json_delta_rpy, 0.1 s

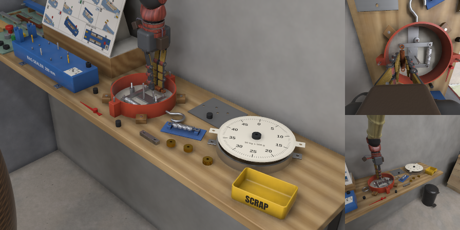R 724 -97 49, 0 0 -100, -98 18 0, 15. Camera -236 -845 723, 68 48 -55, 58 -82 0

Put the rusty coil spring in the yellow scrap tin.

{"arm": {"position": {"x": -2.5, "y": -5.9, "z": 13.9}, "grip": 0.08}}
